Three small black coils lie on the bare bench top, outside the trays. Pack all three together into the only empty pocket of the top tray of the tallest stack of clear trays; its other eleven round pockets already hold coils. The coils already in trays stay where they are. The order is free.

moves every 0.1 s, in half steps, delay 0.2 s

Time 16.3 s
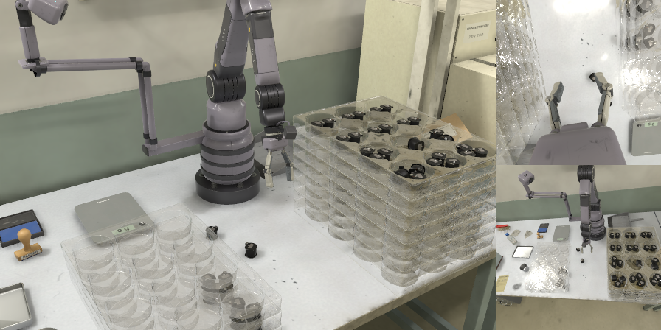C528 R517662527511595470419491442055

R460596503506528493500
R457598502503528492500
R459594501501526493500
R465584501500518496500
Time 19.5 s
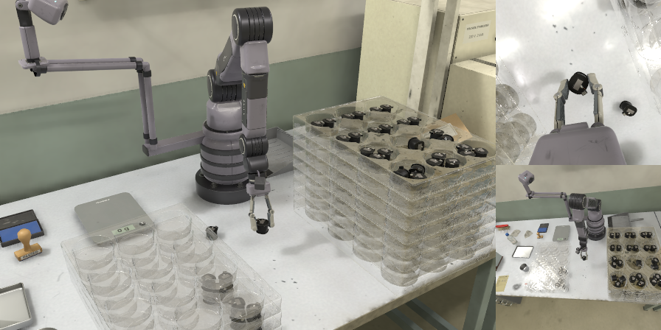C528 R511684527511595470406501467032

R544398495499514494500
R545398497501514493500
R545400497503514497500
R549402497502514499500
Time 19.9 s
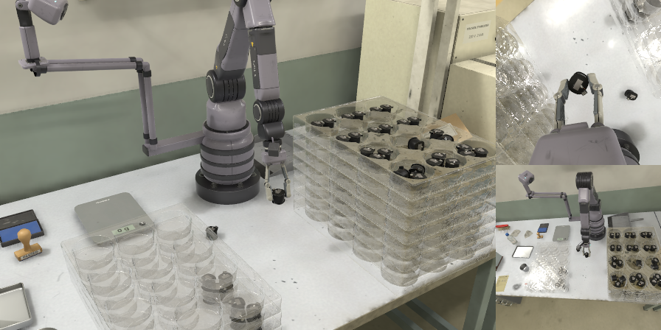C528 R521661526512595470403505476032

R552404498500514500500
R555408501500514500500
R564412501500514500500
R572420502500512500500
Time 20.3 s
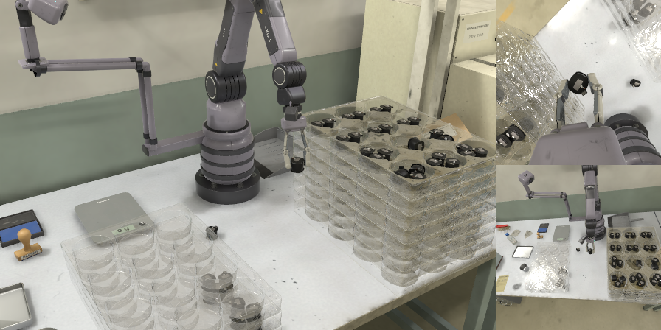C528 R532640526509595469401505486032

R582432506500510500500
R591442511500510500500
R598458512501510502500
R603474514502512504500
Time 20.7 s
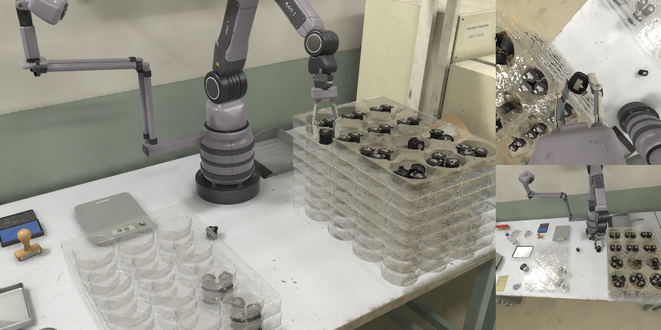C528 R550624527506595469400505495032

R607488517501512506500
R605496517501512506500
R605506517500508504500
R605514517498504501500
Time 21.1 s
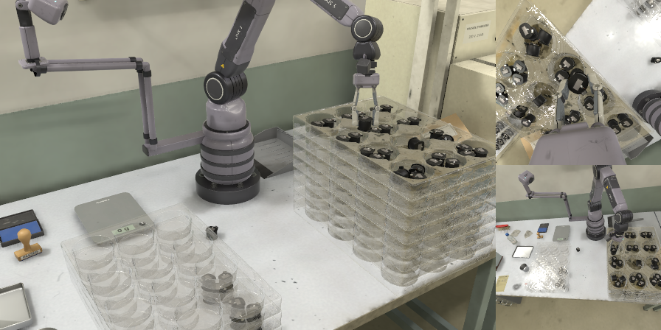C528 R573621530499595469400501504032

R593518516497500499500
R577518513497496499500
R553516509
R531512505500496500500
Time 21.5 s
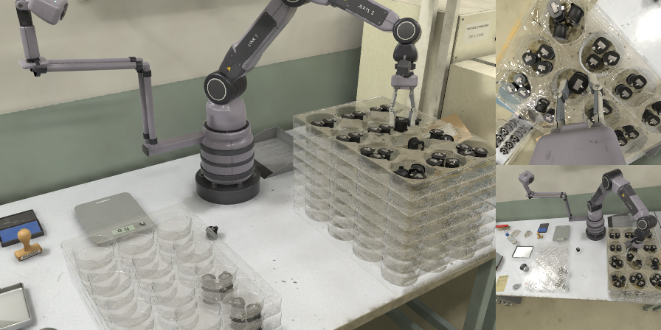C528 R594624534498595468400500505032

R514506502
hold
hold
hold
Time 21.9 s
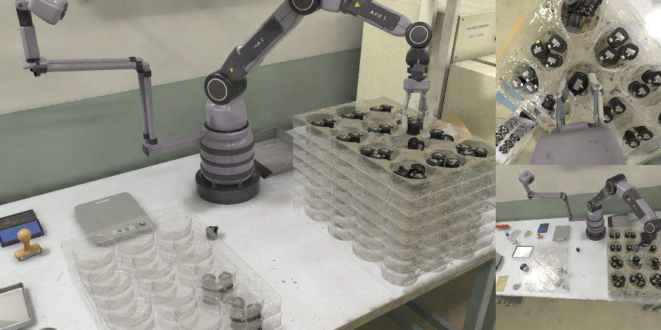C528 R598626535499595468400500503032

R499514494
R500528487500498500500
R499536489
R499538494500498500500
R501536497
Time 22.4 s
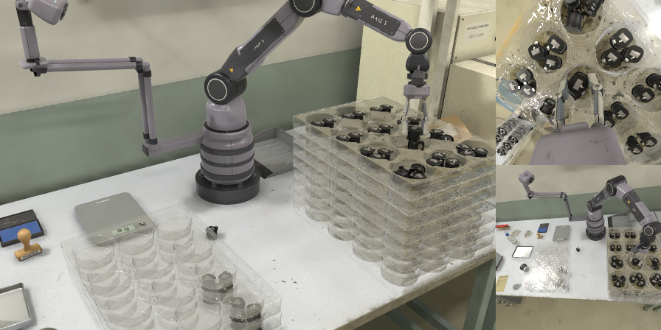C528 R598631533499595468400500503032

R500530500
R500524500
R500520500
R500516500
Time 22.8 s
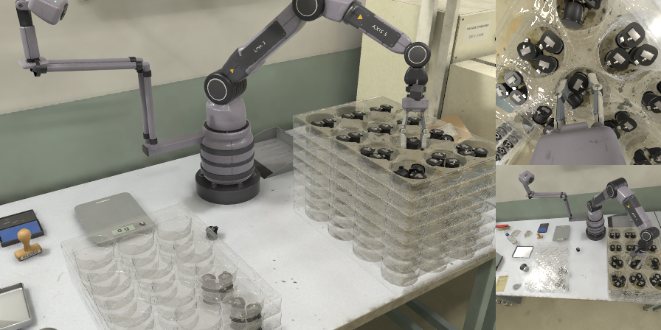C528 R598638533499595468400500502032

R500512500500500500510
R500506500500500500508
R500502500
hold
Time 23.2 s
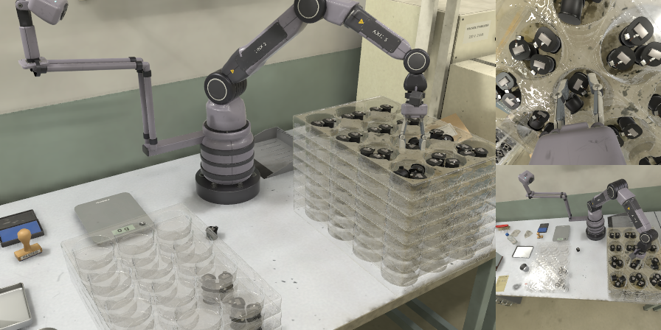C528 R598641533499595468400500502032

hold
hold
hold
hold
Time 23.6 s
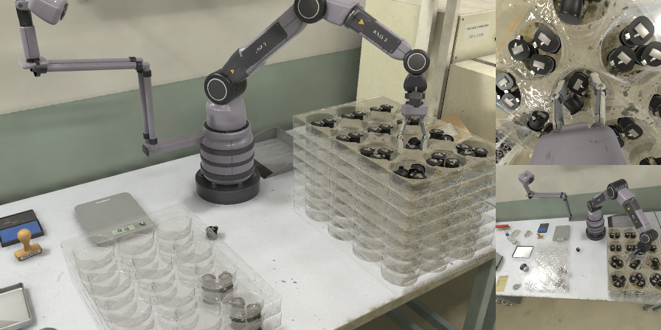C528 R598641533499595468400500502041

R500492500
R500484500
R500470500
R494460501
R469458504500502500500
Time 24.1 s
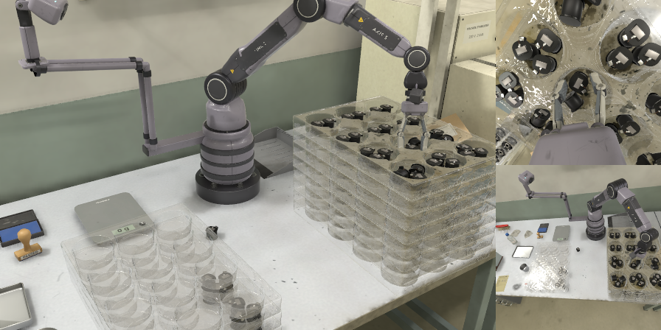C528 R598637533499595468400500502041

R441464505
R417472506503502501500
R402478508504500500504
R395484507505498496500
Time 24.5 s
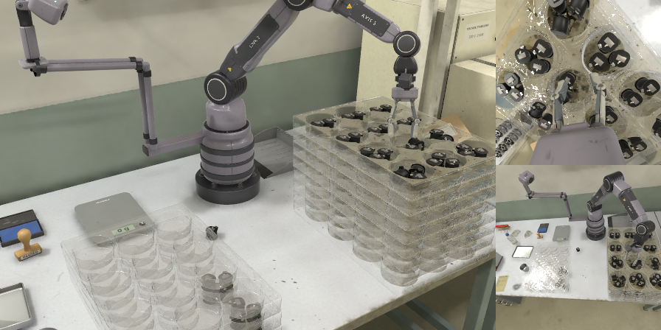C528 R586629533499595468400500503041

R396490504503494492507
R398496503499494489500
R397502501497494488504
R396508500498496490500
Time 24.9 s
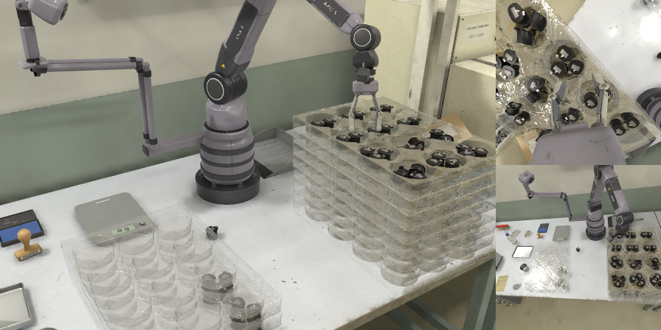C528 R563627535505595470400506500048

R398514499499498494503
R400522498501502497500
R399532496500504500500
R403542494500506500500
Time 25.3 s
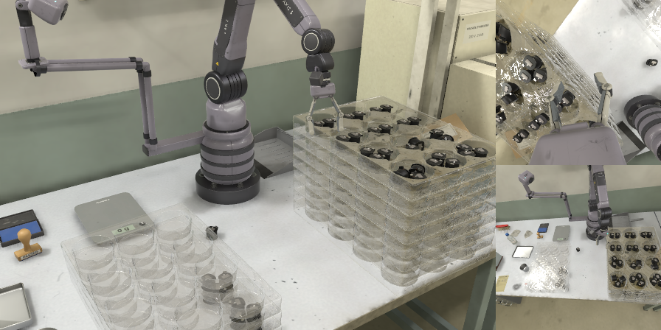C528 R541630534511594469401511498054

R407548495502508499500
R412558496503506501500
R419566496502506504503
R426574497502506504500
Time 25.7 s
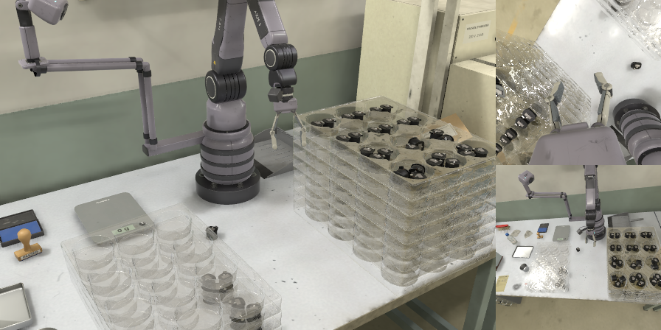C528 R520641533510595470401512503054

R429580500503504503500
R435584503506504504500
R439586506510502507500
R439586511514500507500
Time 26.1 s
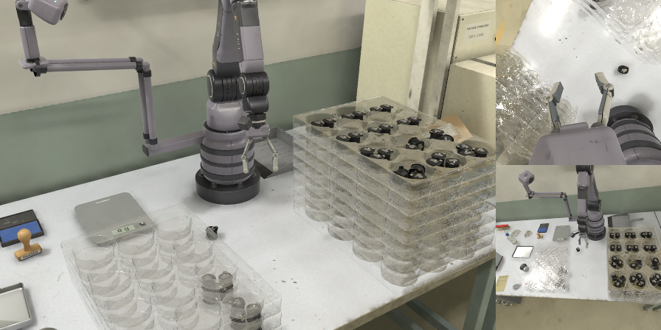C528 R504658533507596472401509507057

R441586514514502507500
R440588519511502506500
R442586522507504506500
R442584527503508505500
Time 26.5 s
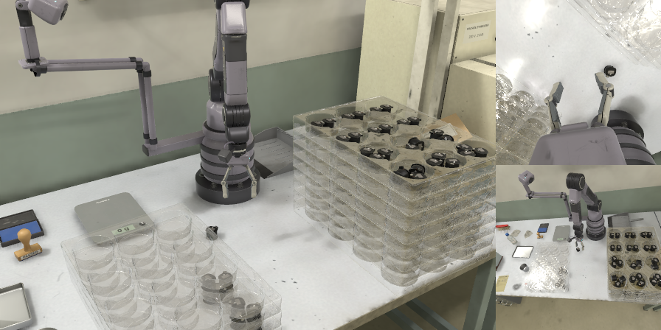C528 R491677537502598481400504508057

R444580531500512504500
R449568528501516502500
R458556524501516502500
R474540516499510503500
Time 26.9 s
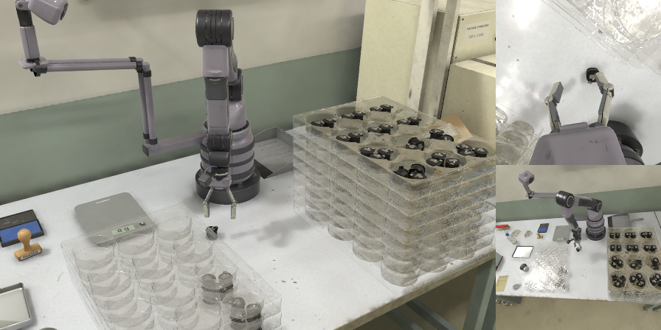C528 R479695543498599483401501517057

R489526510501504502500
R495512504500502500500
R498504501
hold
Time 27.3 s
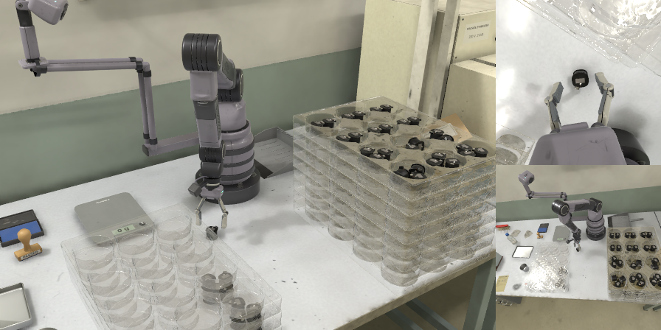C528 R476701545496598483402500522057

hold
R499514498500500500492
R499528498501500502487
R500530500
R501524502
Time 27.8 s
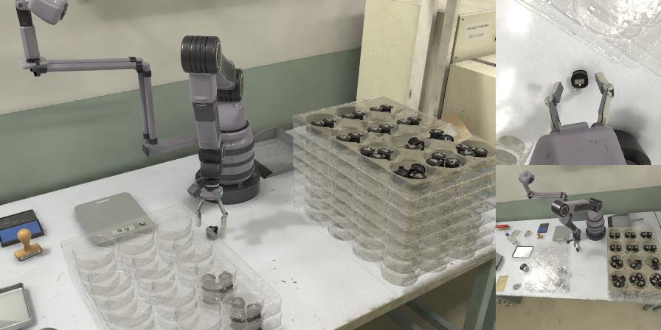C528 R475703545496598483402500522053

R500514500
R500504500
hold
R500500500500500500484
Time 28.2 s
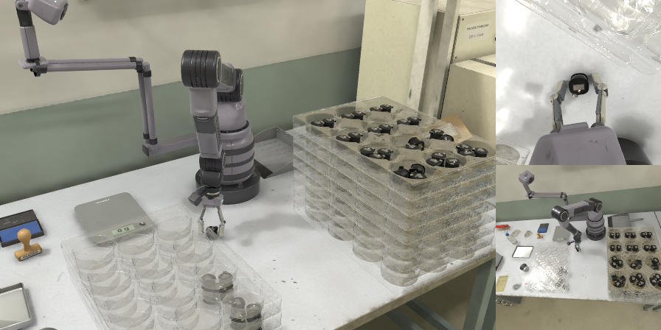C528 R475707545496598483402500522044

hold
hold
hold
hold
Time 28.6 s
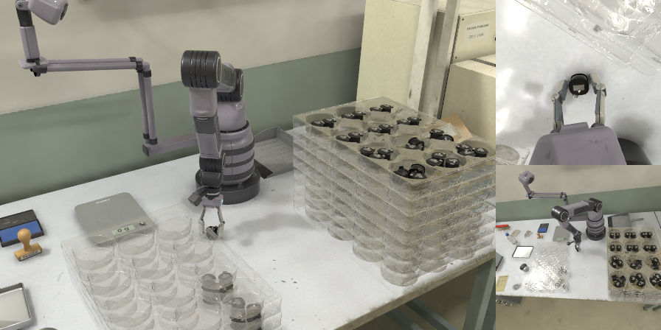C528 R475707545496598483402500522033

hold
R500496500500500500496
R505484497499498498500
R515466493499494498500
R529448487500490500500
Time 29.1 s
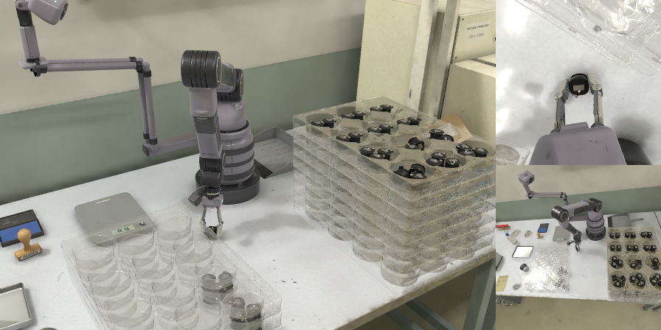C528 R476707545496598483402500522031

R542432481500484500500
R549420477500480500500
R553414476499478498500
R555414477499478498500
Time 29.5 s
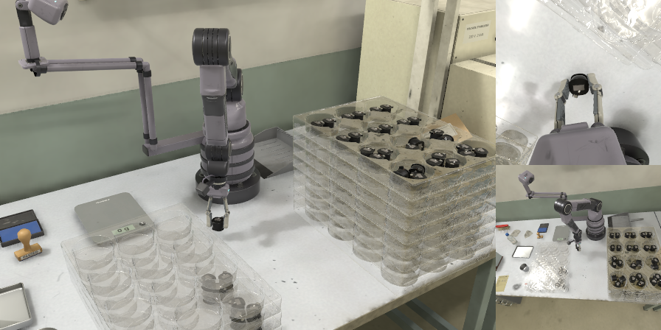C528 R483694542498598482401500512031

R554412479497478497500
R555410481490478498500
R554412484486478498500
R557414485485478496500
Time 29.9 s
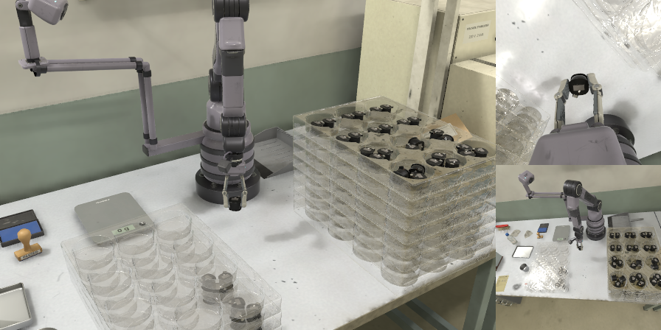C528 R495675537502598480400501495031

R559412486485478496500
R561414489488478497500
R566416494492476497500
R571418496495476498500
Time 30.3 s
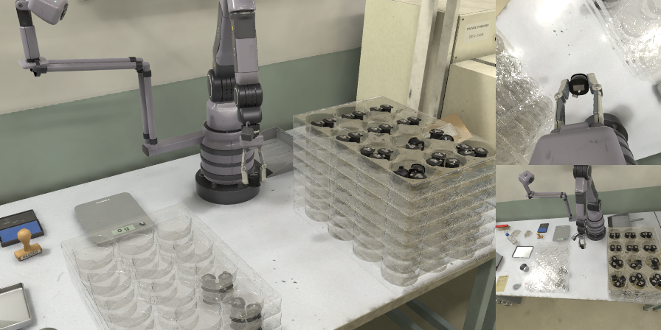C528 R507655534508595470402502478031

R574422499495476498500
R578428501497474499500
R582434502500472500500
R586442504501472502500
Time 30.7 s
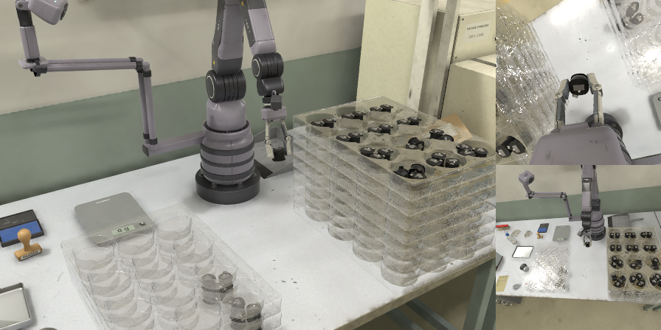C528 R523638533515594468408502461031

R591448506501472502500
R596458506501472502500
R599468509503474501500
R597476510508474507500
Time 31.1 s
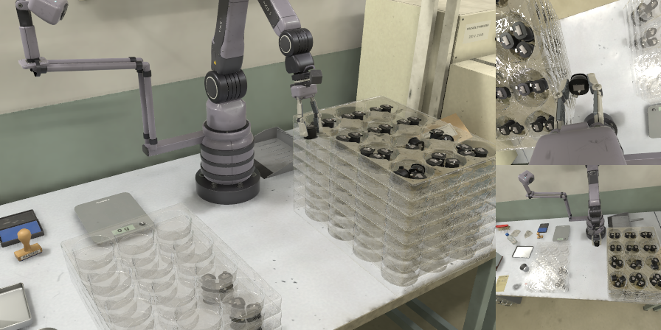C528 R542625534520594472418500442031

R597484510512474512500
R599492509515476513500
R600500511512480512500
R600508511507480510500
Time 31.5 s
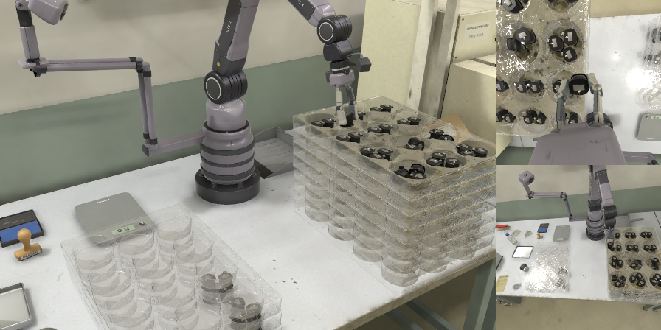C528 R564621536518597483431500427031

R599514509504482505500
R587518506503486501500
R571518505500488500500
R548516504499492498500
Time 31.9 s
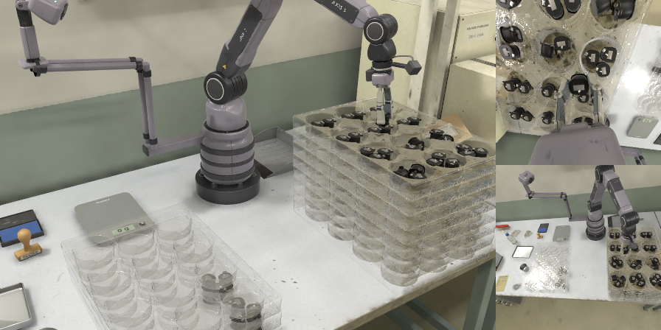C528 R586623538514599490442500418031

R528512503499496498500
R512506501
hold
hold
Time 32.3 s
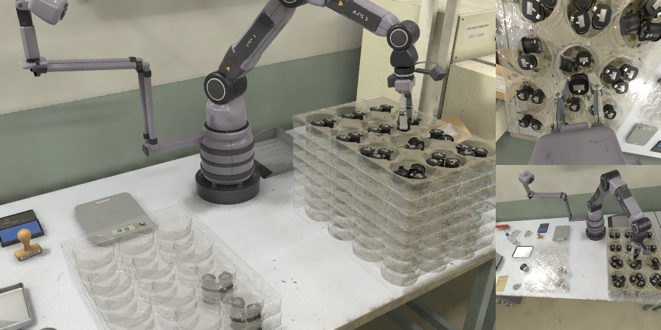C528 R595626539515599491446500416031

R494512501500496500500
R490526502500492500500
R493534503500490500500
R496538502500490500500
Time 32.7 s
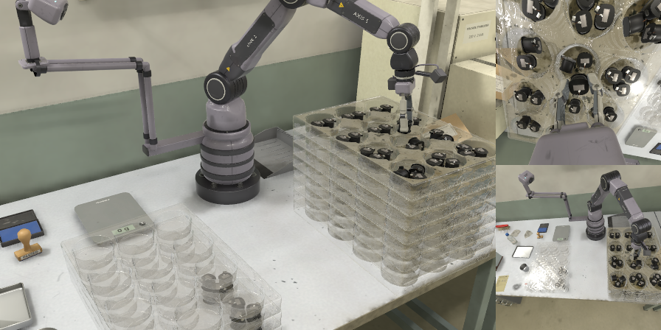C528 R594629539515598491449500414031

R498536501
R498530501
R500524500
R500520500
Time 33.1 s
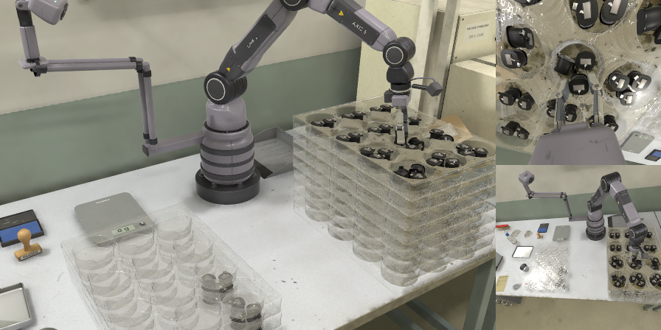C528 R594637540515598492453500412031

R500516500
R500512500500500500510
R500506500500500500508
hold
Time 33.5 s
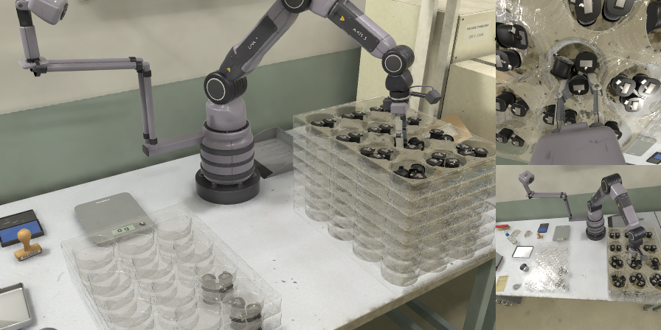C528 R594640540515598492453500412032

hold
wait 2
R500494500
R500484500
R500470500
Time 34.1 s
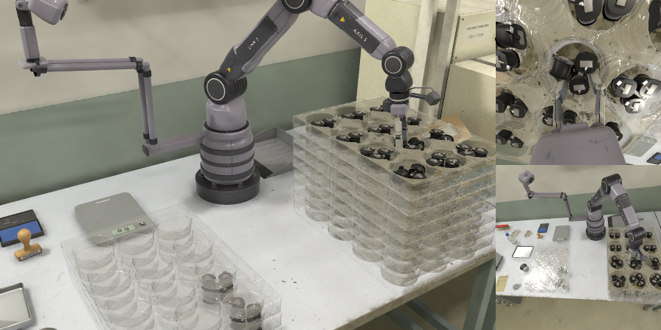C528 R594640540515598492453500412039

R498458501500500500506
R494448505499502498500
R486440509497502495523
R473440517494504492500
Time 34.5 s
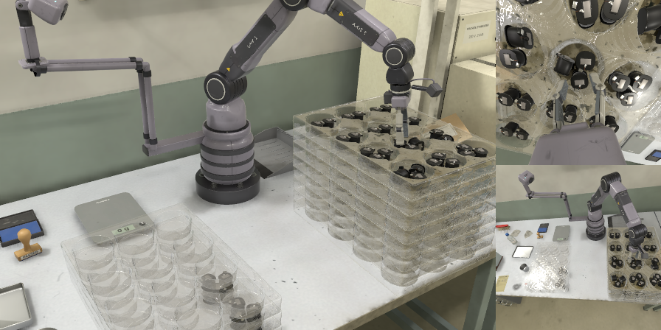C528 R593633540515598492453500412041

R463444524493508490531
R457450531492508488500
R453456533492508488523
R453460531495506489500
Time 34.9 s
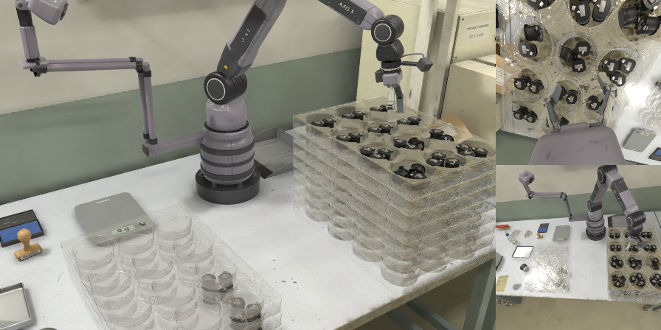C528 R587620544522597487449500414072

R456466529496504491507
R466476522
R478484515499502498500
R490492507
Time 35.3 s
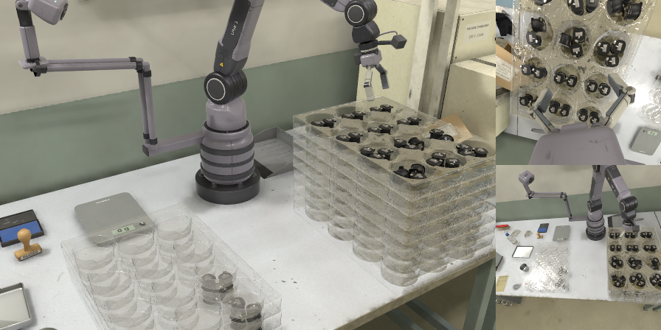C528 R577612551529594481445500416091

hold
R500500500
hold
hold
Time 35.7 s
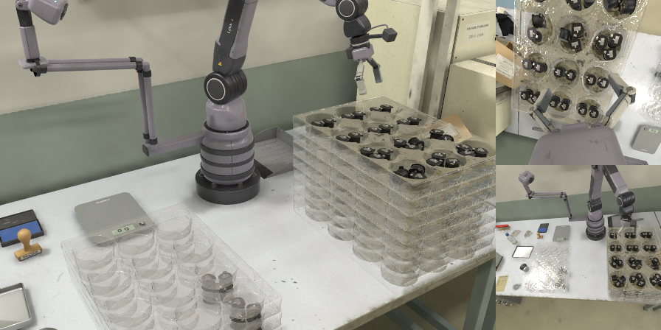C528 R575611552529594481445500417091

hold
hold
hold
hold
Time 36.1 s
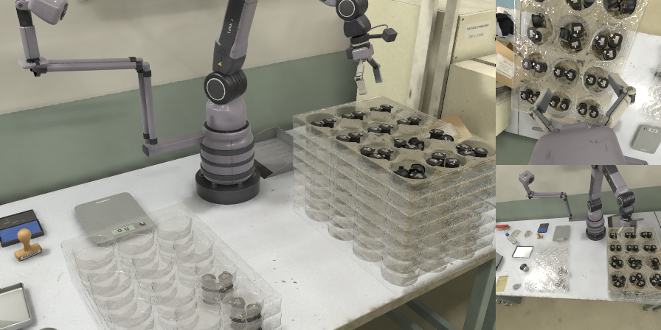C528 R575611552529594481445500417091

hold
hold
hold
hold
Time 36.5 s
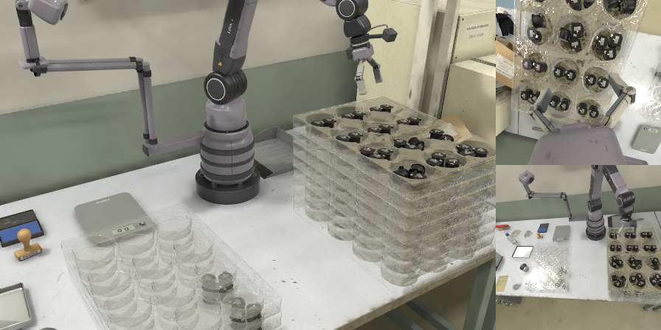C528 R575611552529594481445500417091

done
